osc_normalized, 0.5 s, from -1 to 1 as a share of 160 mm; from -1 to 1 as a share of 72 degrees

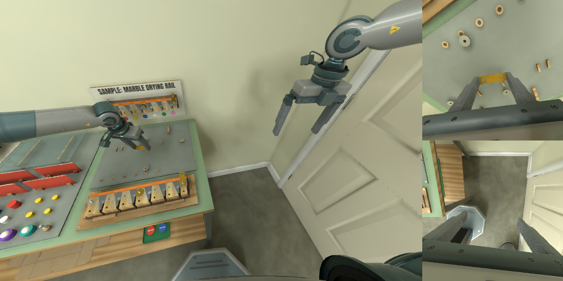R 474 -322 276, 0 0 -100, 0 -100 0, 128. L 636 315 59, 26 -5 -96, 20 98 0, 70. Base. Camera 136 -6 596, 70 -5 -72, -7 -100 0

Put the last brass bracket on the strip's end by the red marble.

[0.001, 0.002, 0.000, 0.000, 0.000, 0.000, -1.00, -0.714, 0.386, 0.077, -0.026, 0.101, 0.730, 0.07, 0.000, 0.000, 0.000]
